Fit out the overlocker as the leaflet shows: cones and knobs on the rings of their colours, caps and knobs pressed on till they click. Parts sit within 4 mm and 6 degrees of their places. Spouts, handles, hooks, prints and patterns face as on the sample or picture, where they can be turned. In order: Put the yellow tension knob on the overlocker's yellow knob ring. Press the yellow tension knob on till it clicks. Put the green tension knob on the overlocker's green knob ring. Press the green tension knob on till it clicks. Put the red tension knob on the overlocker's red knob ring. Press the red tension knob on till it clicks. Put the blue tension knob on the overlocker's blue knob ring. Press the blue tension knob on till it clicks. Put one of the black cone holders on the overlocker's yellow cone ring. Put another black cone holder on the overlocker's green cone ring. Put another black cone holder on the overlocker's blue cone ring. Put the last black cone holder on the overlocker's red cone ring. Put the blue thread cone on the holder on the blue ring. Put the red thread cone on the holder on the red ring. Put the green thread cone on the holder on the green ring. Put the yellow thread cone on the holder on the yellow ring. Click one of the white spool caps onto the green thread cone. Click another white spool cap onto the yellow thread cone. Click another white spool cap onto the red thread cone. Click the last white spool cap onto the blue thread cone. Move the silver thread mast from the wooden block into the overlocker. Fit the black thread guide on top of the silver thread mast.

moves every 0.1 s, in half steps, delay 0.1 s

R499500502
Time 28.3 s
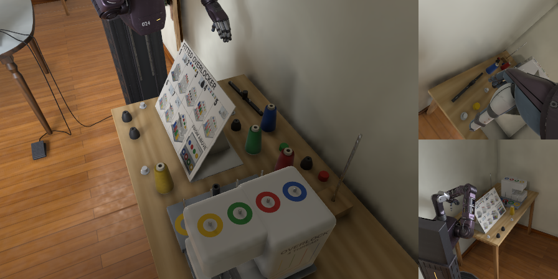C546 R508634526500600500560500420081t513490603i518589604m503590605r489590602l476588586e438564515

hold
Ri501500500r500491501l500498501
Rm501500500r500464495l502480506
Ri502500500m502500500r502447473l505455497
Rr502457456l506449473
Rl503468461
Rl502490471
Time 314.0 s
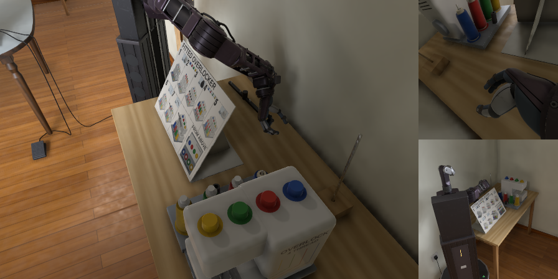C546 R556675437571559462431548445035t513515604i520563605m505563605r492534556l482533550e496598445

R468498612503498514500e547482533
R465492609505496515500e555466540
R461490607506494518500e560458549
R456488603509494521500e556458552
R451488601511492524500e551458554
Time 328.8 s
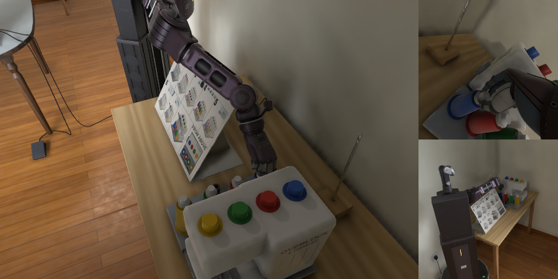C546 R530653371496600493548496412019t512524604i520556606m505554605r491536547l482535543e471586434

R498456504m500504500r500499503l501499505
R491432507500494500500t500499500m500499500r500500502
R481416509500488500500r500500502l501499503
R473408512503484499500
R472408514503482499500r500500502l500500501
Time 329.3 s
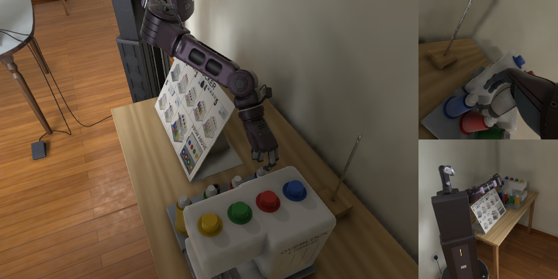C546 R529641371496600493551496414034t513516604i520563606m505563605r492534552l482533549e464582432

R472404514504480502500r500500502l500500501
R472404514504480502500
R475408513502482501500
R476414511502484501500r500500501
R481430509502488501500
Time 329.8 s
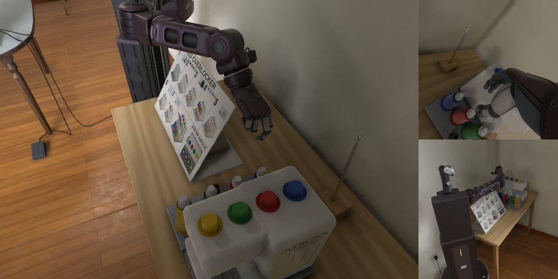C546 R522617374497600495565498424034t513516604i520563606m505562605r492534555l482533550e452578432

R485446509502490501500
R493470506
hold
hold
hold
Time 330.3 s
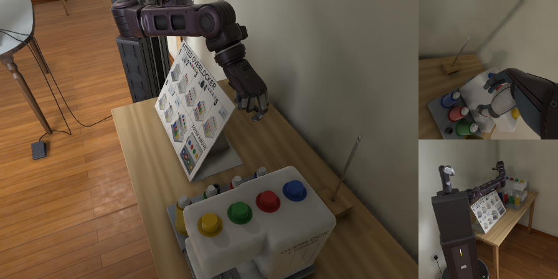C546 R518605375497600495570499429034t513516604i520563606m505562605r492534555l482533550e450576432

hold
hold
R501500503
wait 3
B498500501
B492499504
B484499508
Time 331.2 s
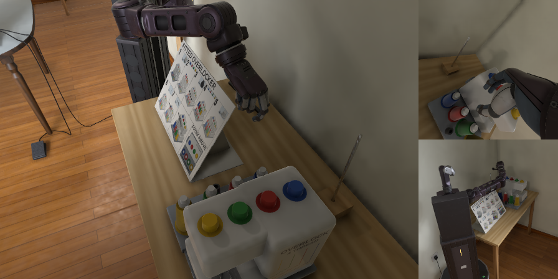C546 R519606375497600495570499429034t513516604i520563606m505562605r492534555l482533550e450576432

B476498511
R494496504 B468497515
B460496519
B454495522
B449495525
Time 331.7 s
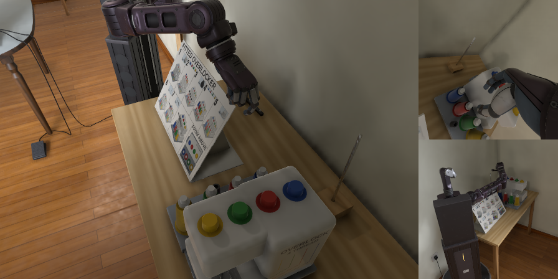C546 R513606382497600495573499432034t513516604i520563606m505562605r492534555l482533550e441576435

B444494527
B439494529
B435493531
B434493532
B432492533
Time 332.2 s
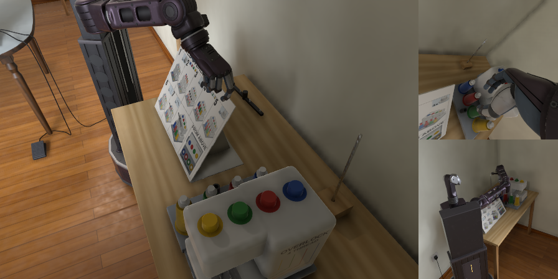C546 R497606396498600495581499441034t513516604i520563606m505562605r492534555l482533550e418576442

B431492533
B430492534
B433493533
B435493532
B439493530
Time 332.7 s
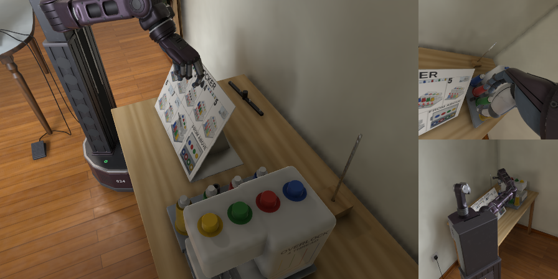C546 R481606408498600495587499451034t513516604i520563606m505562605r492534555l482533550e400576444

B442494528
B448495525
B454496522
B462496518
B469497515
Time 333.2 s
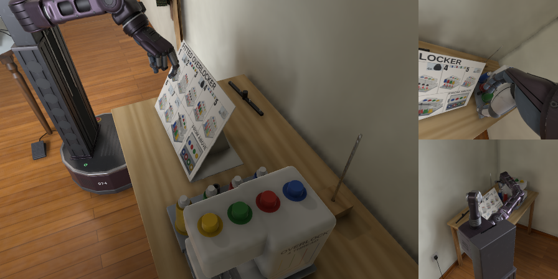C546 R465605418499600495592499460034t513516604i520563606m505562605r492534555l482533550e381576445

B476498512
B483499508
B491499504
B497497502
B497491505
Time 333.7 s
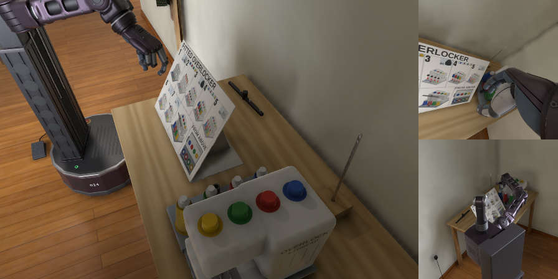C546 R459605421499600495593499464034t513516604i520563606m505562605r492534555l482533550e373576445

B493481510
B488472515
B484464519
B481457522
B480452525
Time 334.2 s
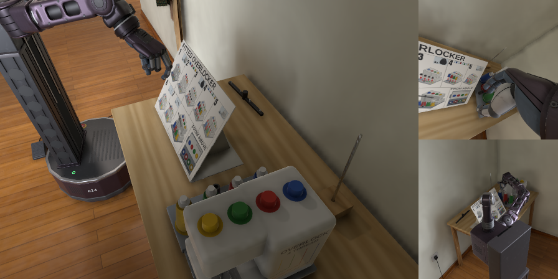C546 R462606415499600494595499468034t513516604i520563606m505562605r492534555l482533550e375576435

B479448527
B478446529
B478446528
B479448527
B480451526
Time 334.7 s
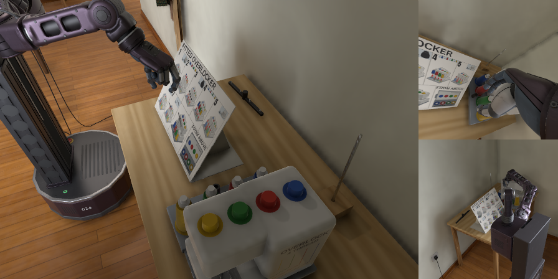C546 R468606400500600495598499478034t513516604i520563606m505562605r492534555l482533550e380576411

B482455524
B484462520
B487469516
B491478512
B495487507
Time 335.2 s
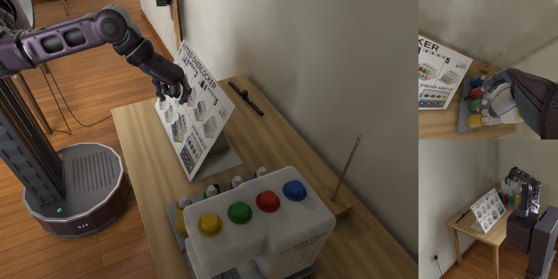C546 R475606388500600495599499486034t513516604i520563606m505562605r492534555l482533550e386576392

hold
B500496502
B500492504
B501485508
B501479510
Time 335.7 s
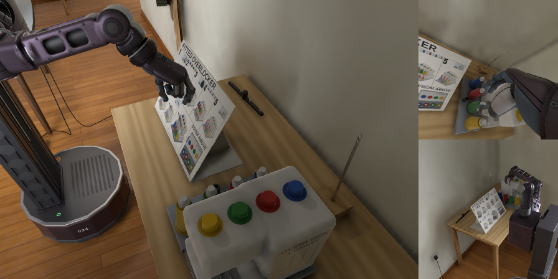C546 R477605388501600494599499488034t513516604i520563606m505562605r492534555l482533550e388576388

B501473513
B502468515
B503463518
B503459520
B503456522
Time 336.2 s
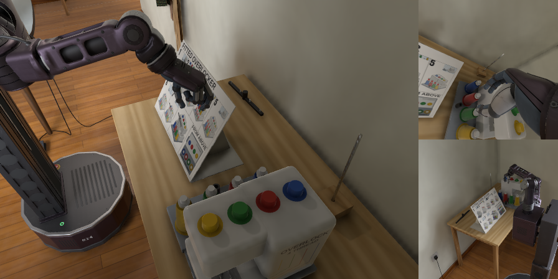C546 R488606382501600494600499493034t513516604i520563606m505562605r492534555l482533550e400576379

B503452524
B503449525
B504447526
B504444527
B504442528
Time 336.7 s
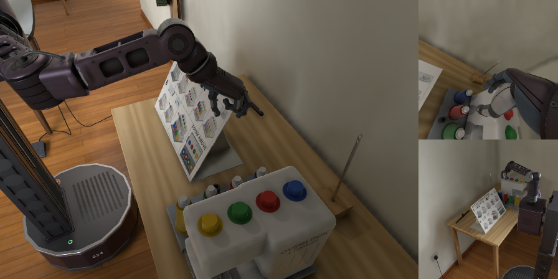C546 R511606374501600495600499503034t513516604i520563606m505562605r492534555l482533550e426576360

B504442529
B505441529
B505442529
B504443528
B504444527
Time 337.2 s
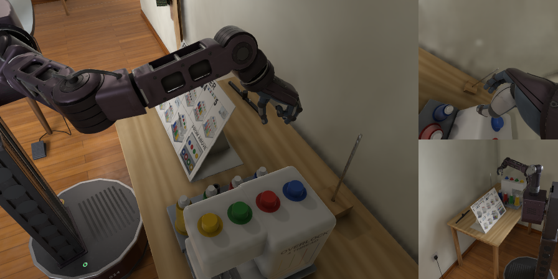C546 R535606368502600495599499513034t513516604i520563606m505562605r492534555l482533550e448576347

B504446526
B503449525
B503451524
B503455522
B503459520
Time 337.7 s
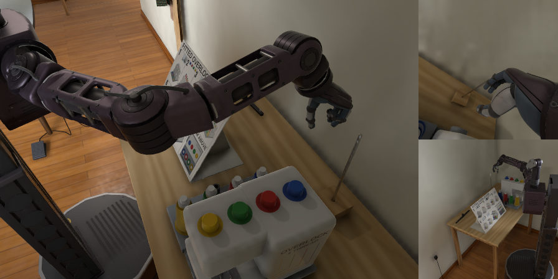C546 R559606365502600495597499523034t513516604i520563606m505562605r492534555l482533550e474576335

B502464518
B502468516
B502472514
B502477511
B501483508
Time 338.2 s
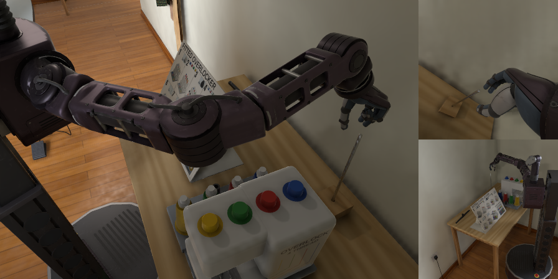C546 R575606364503600495595499530034t513516604i520563606m505562605r492534555l482533550e495576329

B500489505
hold
hold
hold
hold
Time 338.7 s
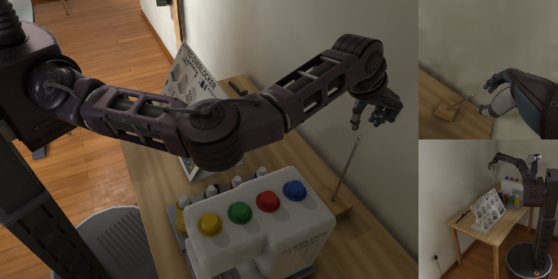C546 R578606364503600495595499531034t513516604i520563606m505562605r492534555l482533550e497576327

hold
hold
hold
hold
R499506510500502500500
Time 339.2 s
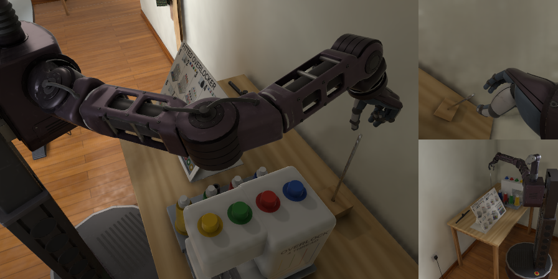C546 R578606364503600495595499531034t513516604i520563606m505562605r492534555l482533550e497576328

R501512518500504500500
R509510518500500500500
R515506509500496500500
R512512505
R506520502500498500500
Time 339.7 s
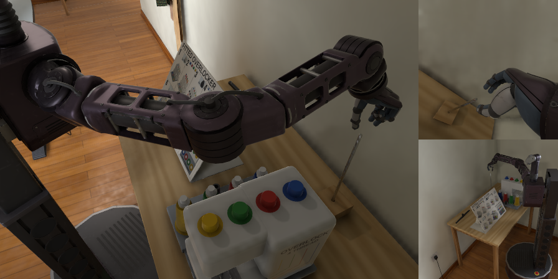C546 R581608367502600495595499532034t513516604i520563606m505562605r492534555l482533550e498575330

R500516500
R498506500
hold
hold
hold
R496524502
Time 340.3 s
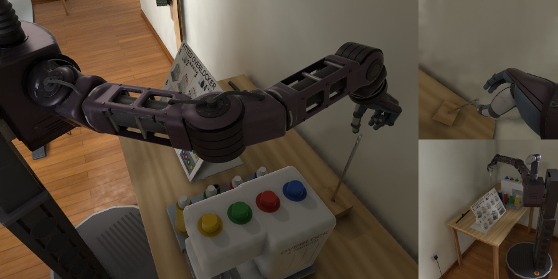C546 R582611367502600495595499532034t513516604i520563606m505562605r492534555l482533550e499576331

R496548502500498498500
R496564500
R496564500
R496552502
R498536502
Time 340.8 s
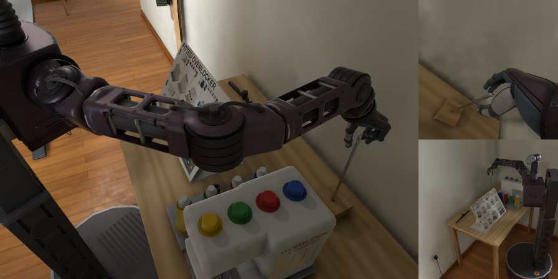C546 R581624367503600495594499533034t513516604i520563606m505562605r492534555l482533550e499579330

R498520500
hold
R496500500
hold
hold
hold
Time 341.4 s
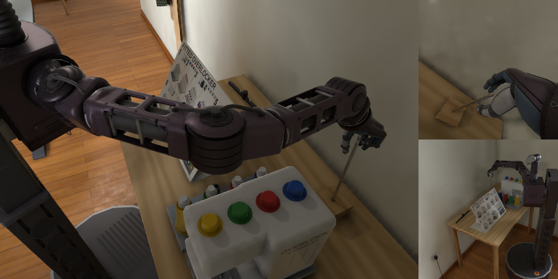C546 R581628367503600495594499533034t513516604i520563606m505562605r492534555l482533550e499581330

Rt500505500i500494500m500495500
R496500502
Rt500505500i500494500m500495500
Rt500504500i500494500m500495500
Rt500504500i500494500m500495500
Rt500504500i500494500m500495500
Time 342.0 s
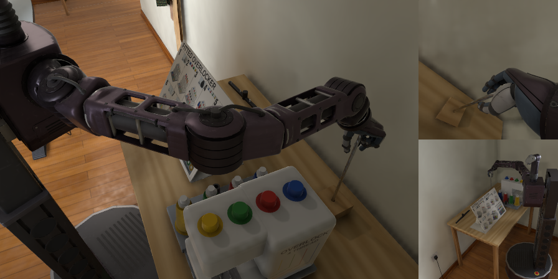C546 R581628367503600495594499533020t513522605i520554606m505555606r492534555l482533550e499581329

Rt500504500i500493500m500494500
Rt500505500i500493500m500495500
Rt500505500i500493500m500494500
Rt500505500i499494499m500494500
Rt500505500m500494500
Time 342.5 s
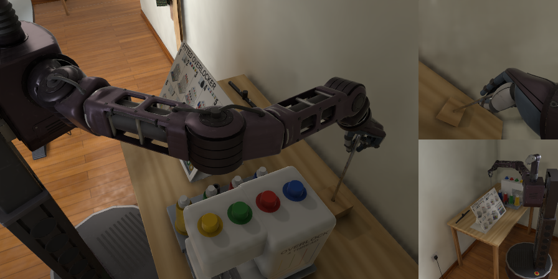C546 R581628367503600495594499533005t513529605i521545606m505547606r492534555l482533550e499581329

Rt500502499m500497499
Rt500505498i499497499m500498498r500500499l500500499
Rt500507497m500497497r500500497l500500498
Rt500507498i499497499m500497498
R498490496t500504499i500498500l501500498
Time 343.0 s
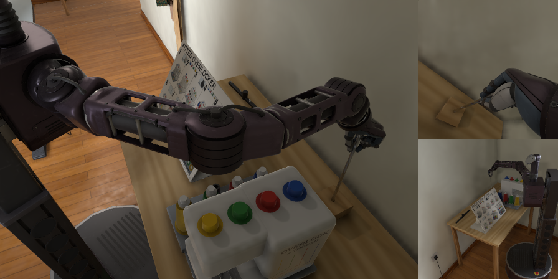C546 R581628367503600495594499533000t513531604i519540605m505546605r492534554l482533549e499581329

R501480490r500501498l501501498
R503468488
R502460492i500501500l500501499
R498458500
R496460502
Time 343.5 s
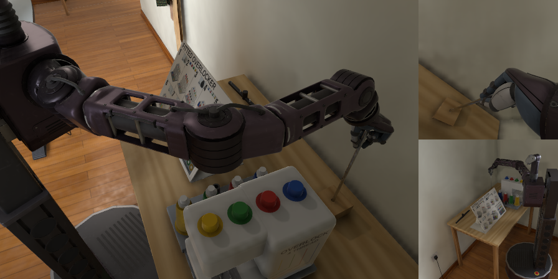C546 R582622365503600495594499533000t513530604i519539604m506545605r492535551l482534546e498580329

R490464507500498500500
R481472511500494500500
R465482522500490500500
R450488531500484502500
R434490544500478502500
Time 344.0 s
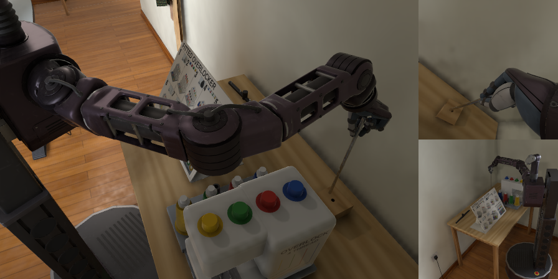C546 R577615368503600496593499538000t513530604i519538604m506545605r492535551l482534546e497579328

R423492554500472500500t500505499
R417490561500468500500t500506498i501502501m499496498r500500499l500500499
R421486561500468502500t500507498m499495498
R429486554500470502500i501501500
R439488548500474502500t499505499i499498499m500495498r500501499l500500499
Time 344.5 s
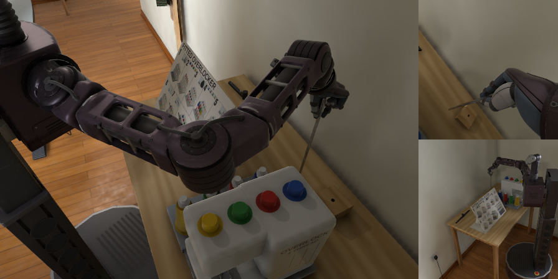C546 R559612382504600496580499560000t514532604i520540605m505545605r492535550l482534546e494581321

R448490539500478502500
R460492532500482500500
R471494524500486500500
hold
R494498504
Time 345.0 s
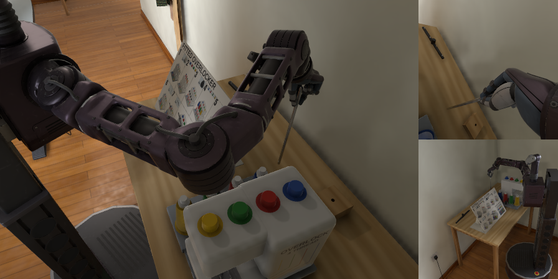C546 R548610390505600496569499572000t513532604i519539604m505546606r492535550l482534545e493581321

hold
hold
B496502501
Rt498505498 B485506503
Ri501500500 B473511504
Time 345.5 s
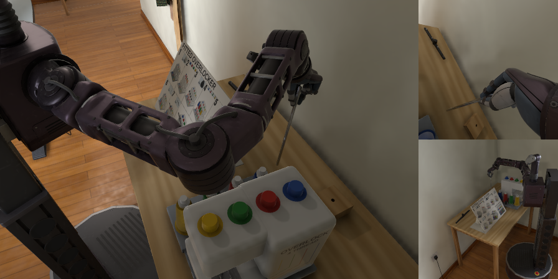C546 R548611390504600496569500572000t513532604i519539604m505546606r492535550l482534545e493581321

B469513505
B475511504
B488505502
R510508506500500502500
Ri499499500
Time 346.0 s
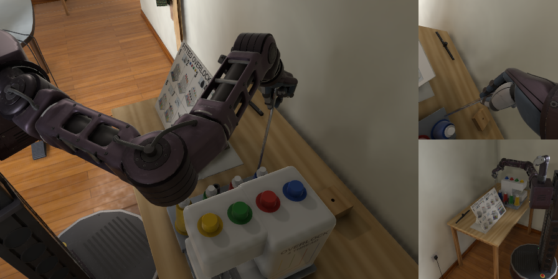C546 R534610386505600497568499573000t513532604i520539604m505546606r492535550l482534545e481581316

Rt499504499
Rt499503499m500496498
Rr500499501l500500501
hold
Rm500495498
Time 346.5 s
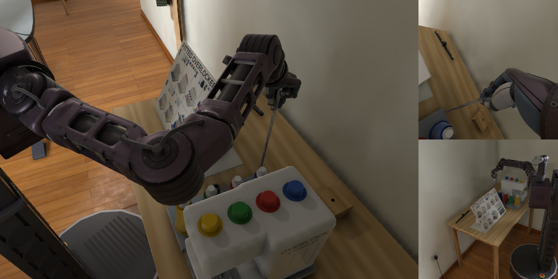C546 R535610386504600497568499573000t513531604i519538604m505546606r492535550l482534545e482581316

hold
hold
hold
R488488500
R476478499500502500500
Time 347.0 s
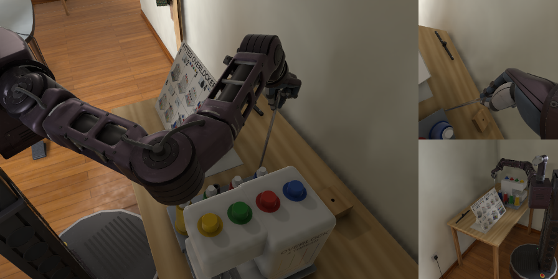C546 R535610386504600497568499573000t513531604i519538604m506545606r492534551l482534546e482581316

R464482501500504500500
R454496504t499505498
R438506501500494500500r500501499
R426508491500486500500m499495497
R417502475500480500500l501500499
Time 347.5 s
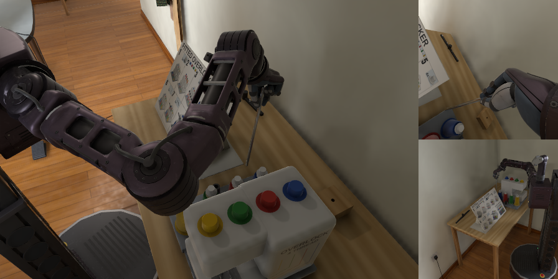C546 R524609386505600497567499574000t513531604i519538604m506546606r492535550l482534546e479583313

R412494464500478500500
R418488457500480500500t498505499l500500499
R428486457500484502500
R444488464498488502500e463510468
R457494472498492502500e465504469
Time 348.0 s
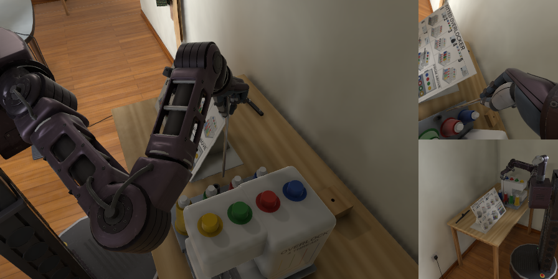C546 R505607377505600498555498583000t512531604i519538604m505545605r492535550l482534545e469591302

R471506481e473502479
R484516491500498500500e477504483
R494514496e486498491
R498506500e492492494
Re496492496
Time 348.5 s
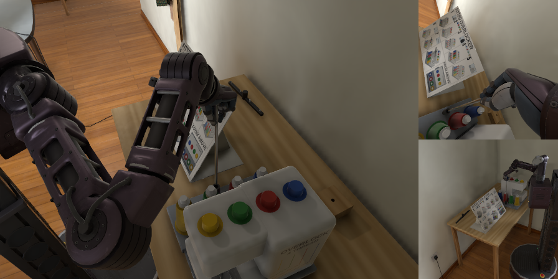C546 R499609373505600498553499585000t512532604i519538604m505545605r492535550l482534545e462591297

hold
hold
hold
hold
hold
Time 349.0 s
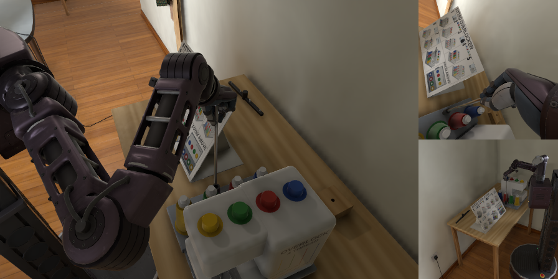C546 R499609373505600498553499585000t512532604i519538604m505545605r492535550l482534545e462590296

hold
R500500502
hold
hold
hold
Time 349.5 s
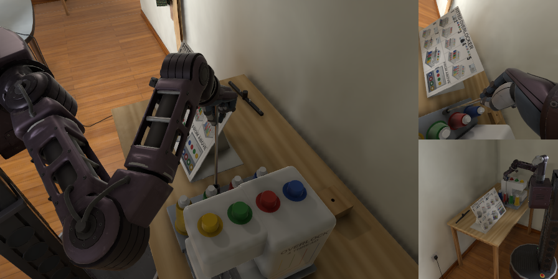C546 R500609373505600498553499585000t512532604i519538604m505545605r492535550l482534545e462590296

R498506502
R498512502e492490494
R498514502e490486492
R498514502
R500514502
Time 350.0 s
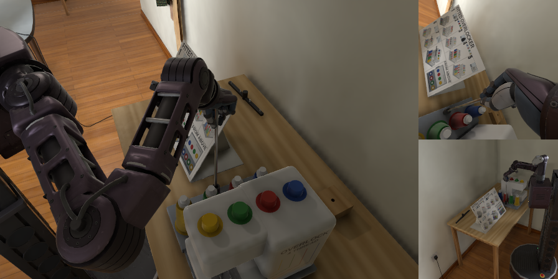C546 R499612373505600498553499585000t512532604i519538604m505545605r492535550l482534545e461588295

R500512502
hold
R498502502
hold
hold
hold
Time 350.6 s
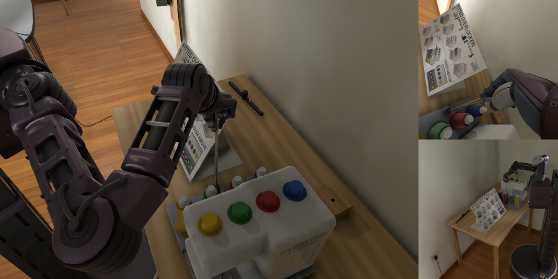C546 R500614373505600498553499585000t512532604i519538604m505545605r492535550l482534545e460588295

R496512504
R494524504
R496532504
R498536502t502506498i500499499m500496499
R498538502
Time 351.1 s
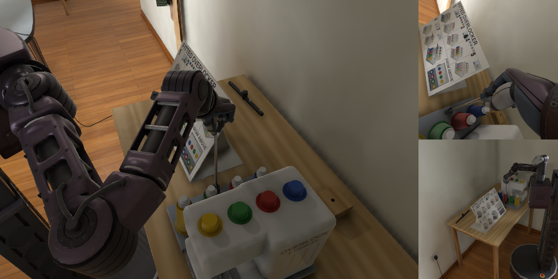C546 R499618373506600498553499585000t511532604i519538604m505544604r492535550l482534545e459588294

R498538502
R498540502
R500542502
R500540502i500500501
R500536502
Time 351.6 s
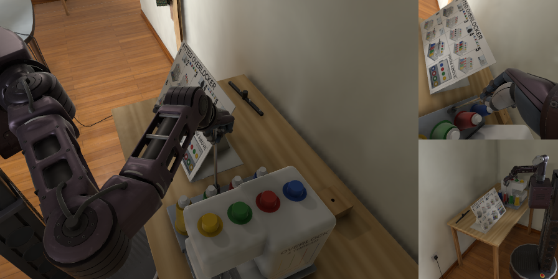C546 R499626373506600498552499585000t512533604i519537603m505541604r492535550l482534545e458588293

R500532502
R500528502
R500522500
R502522500
R504520500
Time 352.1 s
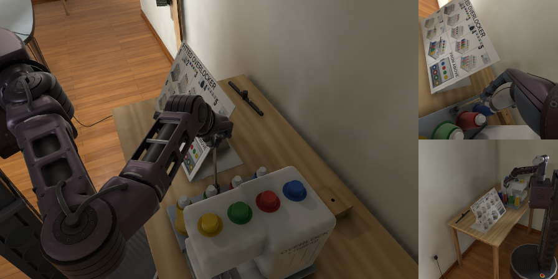C546 R498630373505600499552498585000t512532604i519538604m505540603r492535550l482534545e457588293

hold
hold
R502508500t501504499i500502501m501503501
R502500500t501496500i502510502m501511502r500499502l500500501
R502498502t500488500i502519502m501519502r500498503l501499505
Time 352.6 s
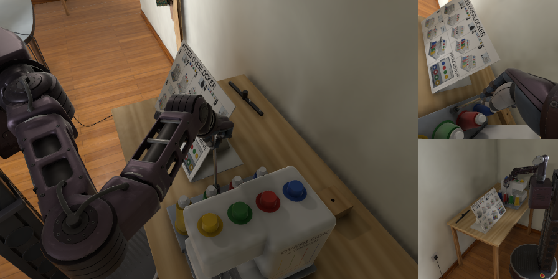C546 R498630373505600498553499585000t512532604i520539604m505541603r492535550l482534545e458588293

Rt500485501i500522501m500520502r500499502
R498500502i500517498r500500502
Rt500494500i499509499r500500502
Rl500500501
Rr500500502
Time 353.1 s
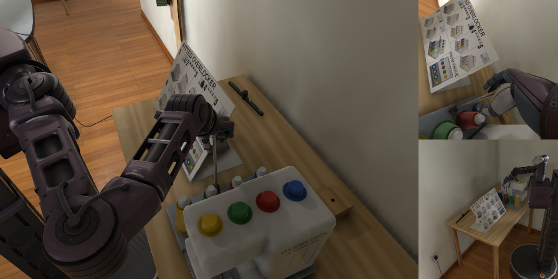C546 R499629373505600498553499585032t513517604i520562605m505562605r492534554l482533550e457588293

hold
R500498502
R500484502e500506500
R500468502e502508502
R500456502
R498448504
R498442504
